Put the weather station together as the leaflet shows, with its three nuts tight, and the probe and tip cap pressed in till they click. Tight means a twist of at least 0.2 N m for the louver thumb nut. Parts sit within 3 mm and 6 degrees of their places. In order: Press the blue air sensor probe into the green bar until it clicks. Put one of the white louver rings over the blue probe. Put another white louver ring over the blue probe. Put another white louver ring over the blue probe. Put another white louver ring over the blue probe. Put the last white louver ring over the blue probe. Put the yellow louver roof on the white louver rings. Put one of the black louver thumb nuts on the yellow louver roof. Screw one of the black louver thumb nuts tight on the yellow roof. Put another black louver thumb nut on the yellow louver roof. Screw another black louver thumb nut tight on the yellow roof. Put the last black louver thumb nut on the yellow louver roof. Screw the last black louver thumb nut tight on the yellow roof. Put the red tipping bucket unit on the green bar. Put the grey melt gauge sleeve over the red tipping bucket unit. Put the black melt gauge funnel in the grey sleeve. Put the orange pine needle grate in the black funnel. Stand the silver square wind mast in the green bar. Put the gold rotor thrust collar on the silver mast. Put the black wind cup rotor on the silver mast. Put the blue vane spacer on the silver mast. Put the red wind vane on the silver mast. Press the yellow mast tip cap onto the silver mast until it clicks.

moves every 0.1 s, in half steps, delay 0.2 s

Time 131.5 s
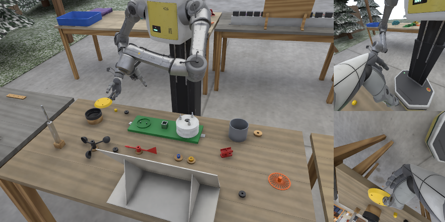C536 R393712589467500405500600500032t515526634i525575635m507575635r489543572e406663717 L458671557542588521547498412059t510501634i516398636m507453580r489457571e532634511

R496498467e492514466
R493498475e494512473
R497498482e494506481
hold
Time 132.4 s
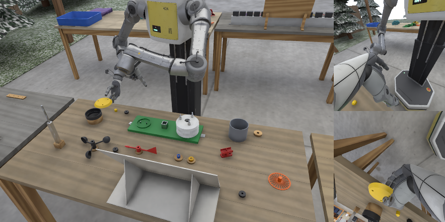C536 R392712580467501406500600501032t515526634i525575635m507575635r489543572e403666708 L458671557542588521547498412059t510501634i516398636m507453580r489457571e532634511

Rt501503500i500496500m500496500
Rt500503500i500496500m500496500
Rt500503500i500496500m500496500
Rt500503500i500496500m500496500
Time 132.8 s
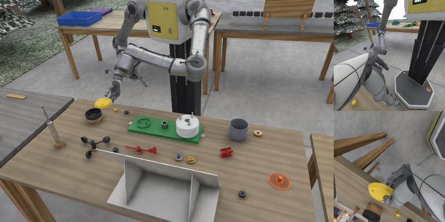C536 R392712580467501406500600501023t515530634i525570635m507570635r489543572e403666708 L458671556542588521547498412059t510501634i516398636m507453580r489457571e532634511

Rt500503500i500496500m500496500
Rt500503500i500496500m500496500
Rt500503500i500495500m500496500
Rt500503500i500495500m500496500
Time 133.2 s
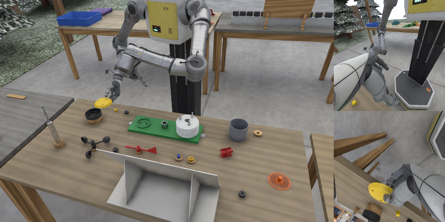C536 R392712580467501406500600501015t516534634i526565635m507565635r489543572e403666708 L458671556542588521547498412059t510501634i516398636m507453580r489457571e532634511

Rt501503500i500495500m500496500
Rt501503500i500495500m500496500
Rt501503500i500495500m500495500
Rt500501500i500499499m501500500
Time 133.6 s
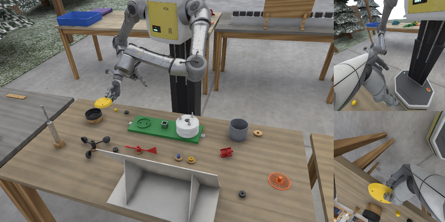C536 R392712580467501406500600501006t516538634i526559636m507560635r489543572e403666708 L458671556542588521547498412059t510501634i516398636m507453580r489457571e532634511

Rt501509497i498495497m500498498r500500498
Rt502518493i497492496m499495496r500500497
Rt502522491i497489495m499492495r500500497
Rt502520492i498490496r500500497
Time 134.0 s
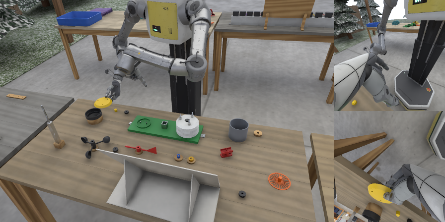C536 R392712580467501405500600501002t517539634i526557635m507557635r489543571e403666709 L458671556542588521547498412059t510501634i516398636m507453580r489457571e532634511

Rt501518493i498489496r500500497
Rt501518493m499493497r500500497
Rt501519493r500500497
Rt501519493r500501497
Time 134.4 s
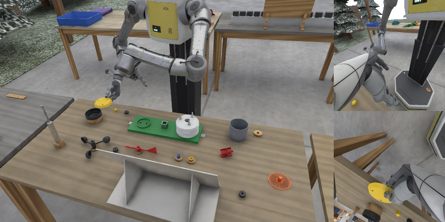C536 R392712580467500405500600500000t517541633i525557635m507556633r489544567e403666709 L458671556542588521547498412059t510501634i516398636m507453580r489457571e532634511

R502492501t501519493r500501497
R502482501t501519493r500501497
R502474501t501519493r500501498
R502472501t501519492i498491496r500501498
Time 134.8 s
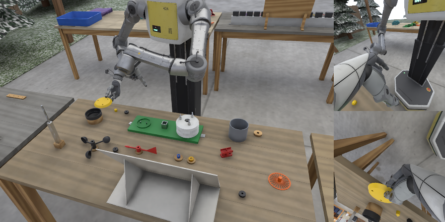C536 R392711580467500406500600500000t517541633i526556635m506556634r489544563e403666709 L458671556542588521547498412059t510501634i516398636m507453580r489457571e532634511

R502470501t501519492r500502499
R502468501t501519492
R502456501t500519493
R502440501t500519493
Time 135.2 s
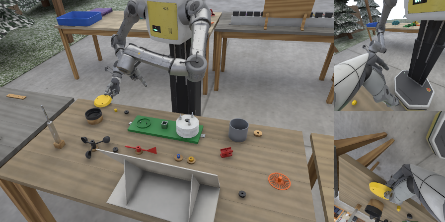C536 R392706580467501406500600501000t517541633i526555635m506556634r489546560e400664709 L458671556542588521547498412059t510501634i516398636m507453580r489457571e532634511

R503428499t500519493
R503428499t500519493
R502440501t500519492e478484495
R502458501t500519492
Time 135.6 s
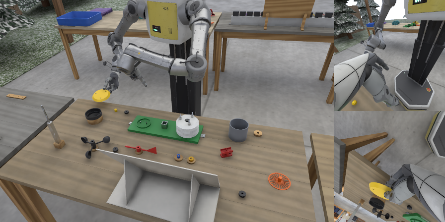C536 R392695580467501405500600501000t517541634i526555635m506556634r489547560e394659709 L458671557542588521547498412059t510501634i516398636m507453580r489457571e532634511

R502476501t500519492
R502488501t500519493
Rt500519493
Rt500519493
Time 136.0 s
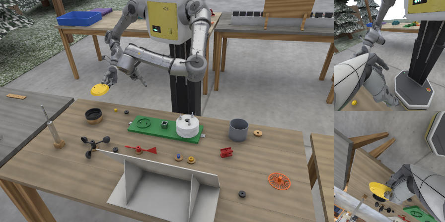C536 R392686580467501405500600501000t517541633i526555635m506556634r489547560e390656708 L458671557542588521547498412059t510501634i516398636m507453580r489457571e532634511

Rt500519492
Rt499519492 B500502500
Rt499519492 B499509500
Rt499519492 B497520500
Rt499519492i497492497 B496531500
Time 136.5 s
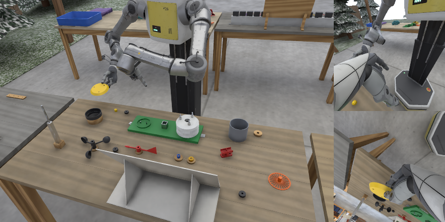C536 R392685580467501405500600501000t517541633i526555635m506556634r489547560e391656708 L458671556542588521547498412059t510501634i516398636m507453580r489457571e532634511

Rt499519492 B495541500
Rt499519493 B494549500
Rt499519492 B492556500
Rt499519492 B492562500
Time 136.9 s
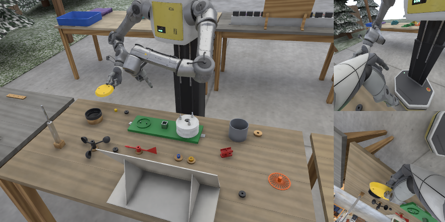C536 R403685574467501405500600501000t517541633i525556635m506556634r489547560e401656702 L469671551542588521547498412059t510501634i516398636m507453580r489457571e543634505

Rt498519492 B491566500
Rt498519492 B491569500
Rt498519492 B491569500
Rt498519492 B491568500
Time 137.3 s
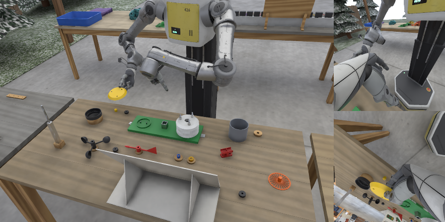C536 R426685563467501405500600501000t517541633i525556635m506556634r489547560e424656690 L491671539542588521547498412059t510501634i516398636m507453580r489457571e565634493

Rt498519492 B492565500
Rt498519492 B492561500
Rt498519492 B493555500
Rt497519492 B494547500
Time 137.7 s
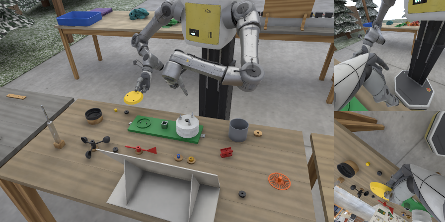C536 R451685549467501406500600501000t517541633i525556635m506556634r489547560e449656677 L517671525542588521547498412059t510501634i516398636m507453580r489457571e591634480

Rt497519492 B495538500
Rt497519493 B496528500
Rt497519493 B498517500
Rt497519492
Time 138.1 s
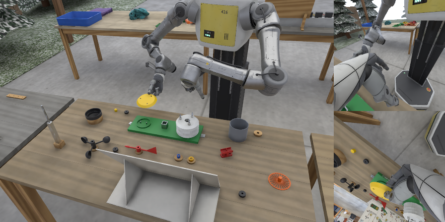C536 R470685539467501406500600501000t517541633i525556635m506556634r489547560e467656667 L536671515542588521547499412059t510501634i516398636m507453580r489457571e609634470

Rt497519492
Rt496519492
Rt496519492
Rt496519492
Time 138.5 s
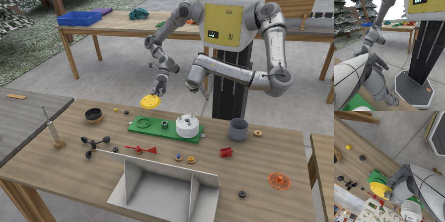C536 R473685537467501406500600501000t517541633i525556635m506556634r489547560e471656665 L539671513542588521547498412059t510501634i516398636m507453580r489457571e613634468

Rt496519492
Rt496519492
Rt496519492
Rt496519492
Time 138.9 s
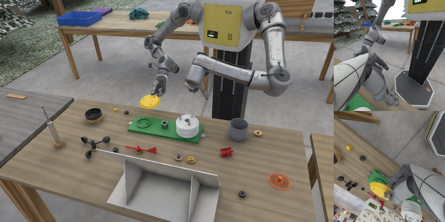C536 R473685537467501406500600501000t517541633i525556635m506556634r489547560e471656665 L539671514542588521547498412059t510501634i516398636m507453580r489457571e613634468

Rt495519492m500494497
Rt495519492
R510496495t495519492 L505496491499498502500
R519492485497500501500t495518492 L506494475498494506500
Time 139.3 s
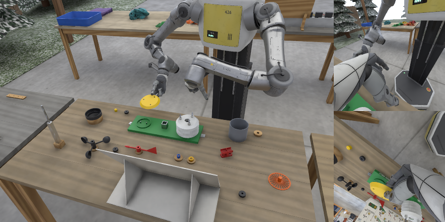C536 R473685537467501406500600501000t517541633i525556635m507556634r489547560e471656665 L539671514542588521547498412059t510501634i516398636m507453580r489457571e613634468

R536488472t495518492 L510490451496490511500
R552482456496500501500t495519492 L513484427497484516500
R566478446493500502500t495519492 L517480409494480519500
R575476438493498502500t495519493i499492497e538562422 L518480399491478520500
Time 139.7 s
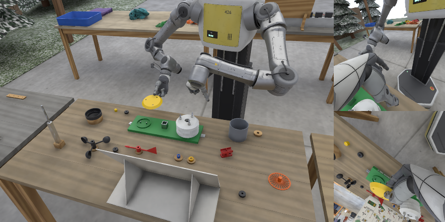C536 R478684533467499405500600499000t517541633i525556635m507556633r489547560e472660662 L539669506536591521552499415059t510501634i516398636m507453580r489457571e617633467

R580476435493498502500t494519493 L519478395488478519500
R580476434493498502500t494519493 L518478392486478518500
R579474433491498501500t494519492i498493497 L516478394484480518500
R578474435491500501500t494519492 L515478396484480518500
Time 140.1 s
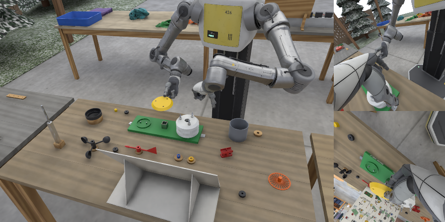C536 R493679520468494405498600494000t517541633i526555635m507556634r489547560e480672646 L542665484519596520565503424059t510501634i516398636m507453580r489457571e630629464

R577476437491500501500t494519492e556534411 L514480399482480515500
R580478435493498502500t494519492e559528414 L514480404482480511500
R574488440493498502500t494519492 L513482416482482509500
R565502448493498502500t494519492 L508484431485486508500
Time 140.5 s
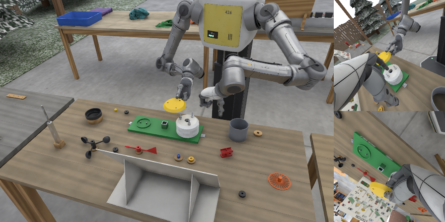C536 R510674505468488406497599489000t517541633i525556635m507556634r489547560e491681627 L544661462505599510575503434059t510501634i516398636m507453580r489457571e640625464

R545524464496498501500t494519492 L505488451488490505500
R523540482496498501500t494518492 L504490468491492501500
R507542498t493518492 L501494485
R501532504t493519492 L499496497
